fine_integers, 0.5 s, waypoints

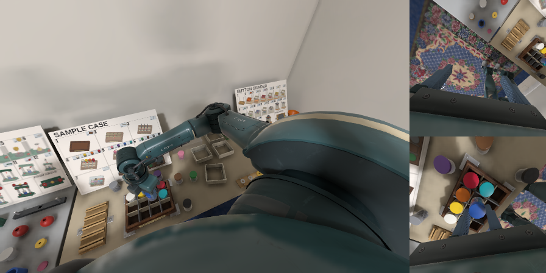R 412 -74 880, -1 0 -100, -92 -40 1, 34. L 373 338 1128, 0 0 -100, 0 -100 0, 110. Base. Head -45 43. Camera 88 -59 1406, 52 -52 -68, -71 -71 0
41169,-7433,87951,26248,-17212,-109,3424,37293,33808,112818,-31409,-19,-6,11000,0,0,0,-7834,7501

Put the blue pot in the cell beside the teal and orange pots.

41112,-7428,86932,26267,-17209,-86,47,37294,33818,112814,-31416,-22,-5,11000,9,2,3,-7829,7501
